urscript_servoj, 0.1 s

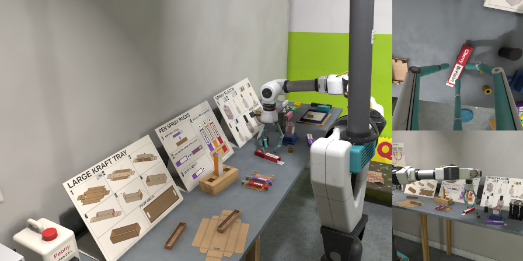R joints 113 72 -117 83 -84 81 -69, 535 -477 853, 0 0 -100, -22 -98 0, 46, tips 0 -31 200, 25 14 199, -24 15 199. Torso joints 284. Base. Camera -246 899 1621, 62 -68 -39, -76 -65 -5
servoj([1.9658, 1.2592, -2.0336, 1.4441, -1.4599, 1.4094, -1.1984])
rq_move(188)
set_thumb([0.000, -0.031, 0.200])
set_index([0.025, 0.014, 0.199])
set_middle([-0.024, 0.015, 0.199])
set_torso([0.284])
set_base([0.000, 0.000, 0.0000])

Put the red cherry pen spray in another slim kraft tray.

servoj([2.0161, 1.2602, -2.0436, 1.5589, -1.4646, 1.4368, -0.6981])
rq_move(182)
set_index([0.027, 0.016, 0.199])
set_middle([-0.027, 0.016, 0.199])
